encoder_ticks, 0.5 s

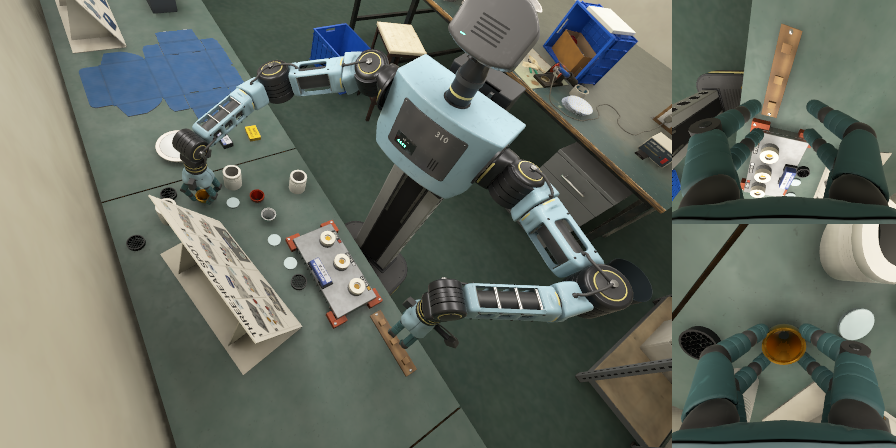R joints 56 52 -65 63 -107 78 62, 532 -422 33, 0 0 -100, -59 81 0, 30, tips 19 -23 131, 19 23 131, -19 23 131, -19 -23 131. L joints 93 70 -102 117 -93 81 47, 419 285 152, 0 0 -100, 100 1 0, 46, tips 19 31 131, 19 -31 131, -19 -32 131, -19 31 131. Torso joints 731. Base. Camera 798 191 944, -49 -25 -84, -69 70 19
2682,2643,1313,2767,833,2940,2755,30,19,-23,131,19,23,131,-19,23,131,-19,-23,131,3105,2848,892,3380,984,2975,2587,46,19,31,131,19,-31,131,-19,-32,131,-19,31,131,731,0,0,2048

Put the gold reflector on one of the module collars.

2698,2693,1315,2977,832,3007,2805,14,19,-14,129,19,10,127,-19,8,126,-19,-9,126,3105,2849,892,3379,984,2975,2586,46,19,31,131,19,-32,131,-19,-32,131,-19,31,131,731,0,0,2048
